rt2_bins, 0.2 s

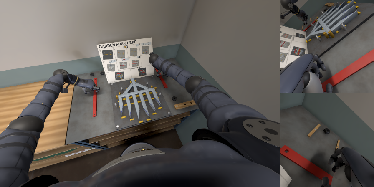R 633 -348 888, 0 0 -100, 0 -100 0, 21, tips 17 22 106, 17 71 108, 6 44 73, -10 40 65, -22 39 58. L 600 227 887, -1 0 -100, 1 100 0, 22, tips 16 -21 106, 17 -72 107, 6 -44 74, -10 -40 65, -21 -40 59. Base. Head -14 56. Camera 119 -17 1477, 54 -14 -83, -25 -97 0

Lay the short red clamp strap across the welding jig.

0 138 128 128 128 128 127 199 128 128 128 128 128 128 128 128 128 128 128 128 128 128 128 128 128 128 128 128 128 207 128 126 128 129 131 127 128 128 126 128 128 127 128 129 127 128 128 128 128 128
